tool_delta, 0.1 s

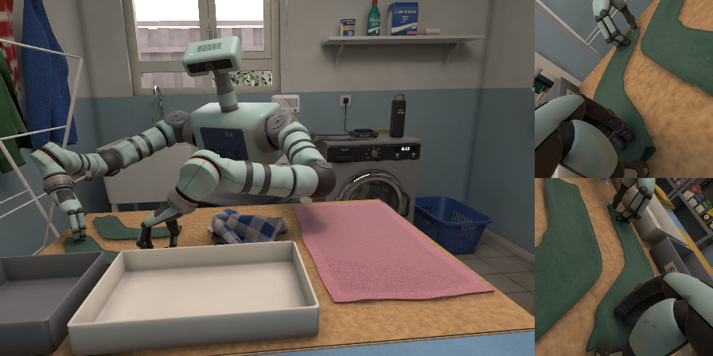R -468 328 741, 2 100 -3, 65 -3 -76, 35, tips 13 14 105, 18 61 105, 4 61 105. L -237 327 649, -3 100 0, 99 3 10, 23, tips 13 -21 105, 17 -57 106, 3 -57 105. Base. Camera 1161, -1 25 97, 100 2 0

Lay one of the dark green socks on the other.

R499503503498500500483t500505500i500496500m500495500 L499500506500500500482t500494500i500501499m500505500 B500500500
